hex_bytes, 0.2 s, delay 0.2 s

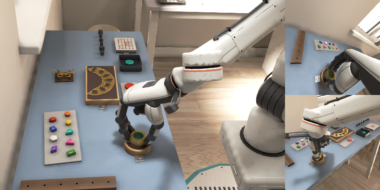R 37 637 715, 0 100 0, -87 0 50, 38, tips 21 35 176, 34 94 178, 9 95 178, -14 58 83, -30 58 75. Base. Camera 684, 4 57 82, 100 -8 0

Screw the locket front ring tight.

8017FA8007F9812CF1D5A80380F7FF8008008008008008007FF8137F4800800800800800800
